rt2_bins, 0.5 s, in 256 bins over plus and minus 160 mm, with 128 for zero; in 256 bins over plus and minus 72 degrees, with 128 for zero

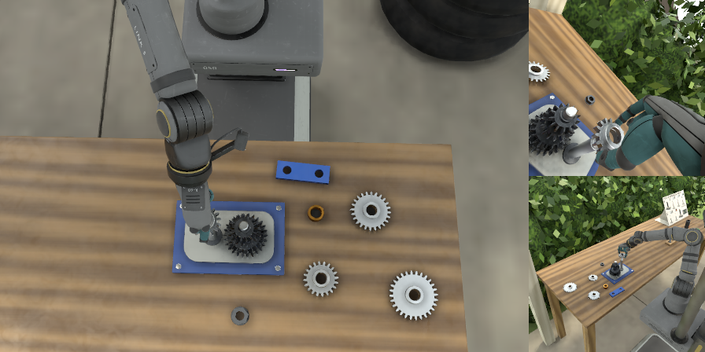R 527 -18 151, 0 0 -100, 100 1 0, 27, tips 12 13 105, 12 67 105, 5 38 52. Base. Camera 708 86 1035, -28 -1 -96, -3 100 0

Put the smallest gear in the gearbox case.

0 128 128 110 128 128 128 217 128 128 128 128 128 128 128 128 128 128 128 128
